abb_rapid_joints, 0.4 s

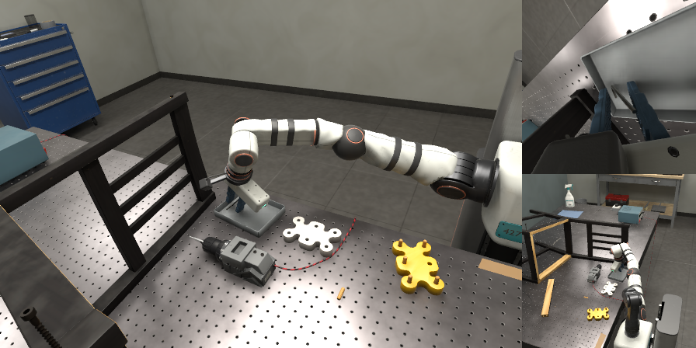R joints -28 114 25 -72 81 -42, 297 -689 31, -10 -39 -91, 22 89 -41, 29. Torso joints 491. Camera 876 -182 627, -68 -47 -56, -51 86 -10
MoveAbsJ [-28.1,114.4,25.4,-72.0,80.9,-41.9], vmax, fine, tool0;
g_MoveTo 29.2;
Set_torso [490.9];

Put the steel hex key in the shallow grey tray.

MoveAbsJ [-19.7,113.8,33.4,-79.5,83.0,-36.7], vmax, fine, tool0;
g_MoveTo 39.2;
